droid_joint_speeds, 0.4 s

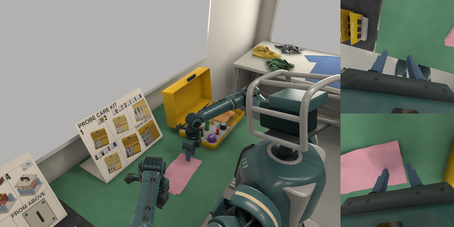R joints 92 41 -104 103 89 -76 56, 454 -167 827, 1 2 -100, 10 -99 -2, 44. L joints 119 72 -103 132 105 -95 64, 323 272 972, 1 0 -100, 9 -100 0, 49. Torso joints 323. Base. Camera -57 705 1753, 49 -67 -56, -81 -59 0

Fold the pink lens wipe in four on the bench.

[-0.08, -0.01, -0.02, -0.04, -0.05, 0.07, -0.03, 0.60, 0.00, 0.00, 0.00, 0.00, 0.00, 0.00, 0.00, 0.56, 0.000, 0.000, 0.000, 0.000]
